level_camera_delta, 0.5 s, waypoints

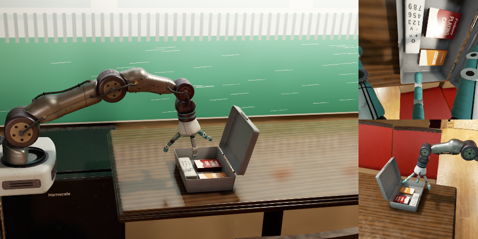R 66 704 1553, 18 98 4, 95 -16 -25, 118, tips 0 -93 106, 80 46 109, -10 6 124. Camera 1830, 1 35 94, 100 -3 0

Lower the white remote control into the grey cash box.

R490450500504500484502t500525517i480488514m450529500
